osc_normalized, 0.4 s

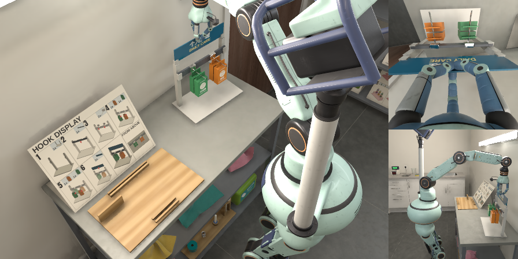R 541 -346 322, 0 3 -100, 80 60 2, 1, tips 0 -4 146, 7 4 144, -12 5 146. Base. Camera -49 792 1264, 32 -56 -77, -89 -46 -3

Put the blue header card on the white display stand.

[0.007, -0.001, -0.051, 0.000, 0.000, 0.000, 1.00, 0.006, 0.001, 0.001, 0.000, 0.000, 0.000, 0.000, 0.000, 0.000, 0.000, 0.000, 0.000]
